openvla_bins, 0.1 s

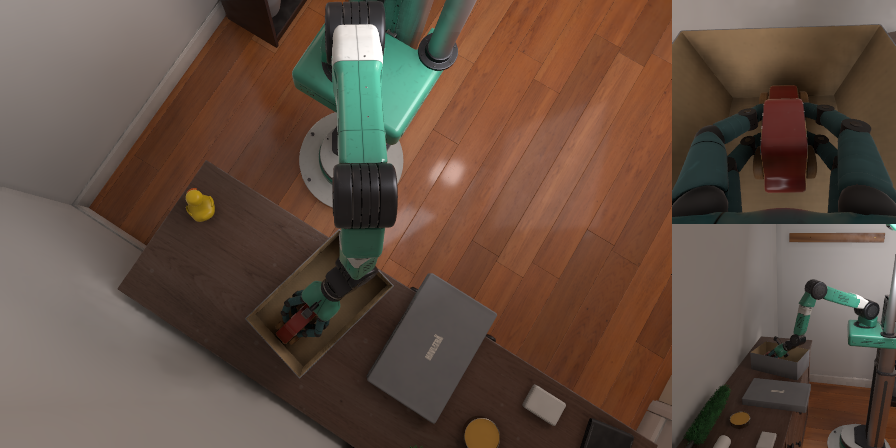R -96 247 1064, -56 61 56, -69 -72 9, 31, tips 18 -23 145, 18 24 145, -18 24 145, -18 -24 145. Camera 1140, 0 -12 -99

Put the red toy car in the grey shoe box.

128 129 133 128 128 128 33 128 124 130 128 134 131 128 134 132 128 122 132
